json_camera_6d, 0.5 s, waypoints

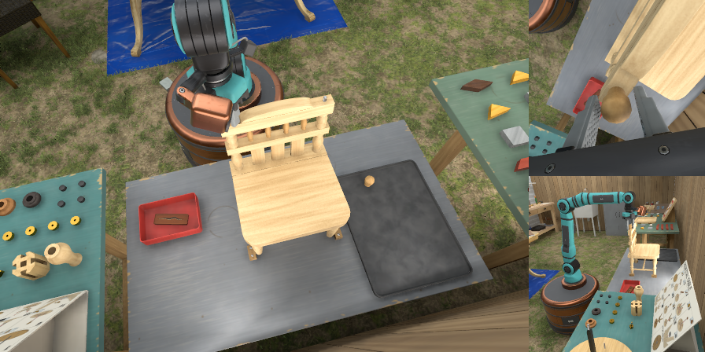R -85 -133 685, 5 46 89, 84 46 -29, 40. Base. Camera 970, -6 -46 -88
{"arm": {"position": [-0.085, -0.133, 0.685], "rotation": [0.543, -0.756, 0.366, 0.838, 0.464, -0.286], "gripper": 0.040}, "base": [0.000, 0.000, 0.000]}

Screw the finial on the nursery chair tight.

{"arm": {"position": [-0.086, -0.133, 0.685], "rotation": [-0.609, -0.684, 0.401, 0.791, -0.559, 0.249], "gripper": 0.040}, "base": [0.000, 0.000, 0.000]}
